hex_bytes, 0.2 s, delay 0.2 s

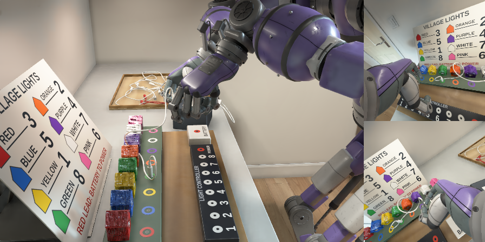R -25 305 811, -24 60 -76, -75 38 54, 0, tips 18 35 107, 18 56 108, 7 44 63, -10 43 56. L 20 278 650, -11 98 14, 78 0 63, 35, tips 15 -13 111, 15 -81 112, 6 -44 74, -10 -40 66. Base. Camera 465, -1 40 92, 100 1 0

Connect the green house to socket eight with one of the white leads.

75C67A8F15BD833717FFF800800800800800800800800800800800800800800800800800800A31800800800800800800800800800800800800800800800
